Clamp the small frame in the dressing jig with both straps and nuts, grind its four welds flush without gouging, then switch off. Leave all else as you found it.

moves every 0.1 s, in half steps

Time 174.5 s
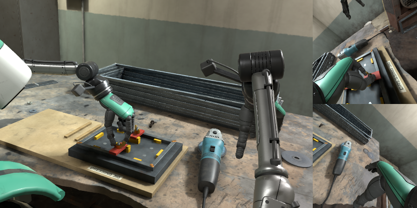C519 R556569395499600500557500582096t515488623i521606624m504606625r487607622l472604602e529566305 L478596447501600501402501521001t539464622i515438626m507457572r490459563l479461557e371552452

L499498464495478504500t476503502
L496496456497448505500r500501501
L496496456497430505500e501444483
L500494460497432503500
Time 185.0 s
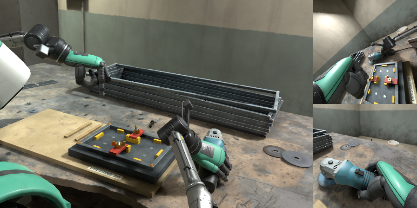C519 R548612441515582555597500475049t515514624i521579625m504577625r488577622l472596606e523587337 L462562453534594507408534483000t521456580i517452625m506456574r490460566l477462560e342546446

Rm500495500r500495500
Rm500495500r500495500
Rm500495500r500495500
Rt501518498i500491499m500496499r500499500l500492503
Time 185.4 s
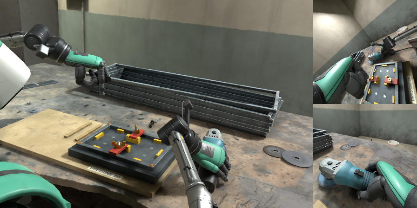C519 R548612440515582555597500475048t515512624i521579625m504572626r488571622l472596606e523587337 L462562453534594507408534483000t521456580i517452625m506456574r490460566l477462560e342546446

Rt503536491i500482497m500492497l500491503
Rt505549482i499475494m500488495l500491503
R499496498t504546483m500486495l500496501
Rt505547481i499472492m501483494r500496500 L499498498
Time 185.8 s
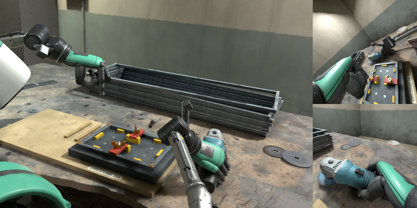C519 R548613441514582555597500475041t515518624i520577625m504571625r488571622l472589609e523587337 L462562453534594507408534483000t521456580i517452625m506456574r490460566l477462560e342546446

Ri500471492
Rr500493498
Rr500493498
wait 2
R502476499
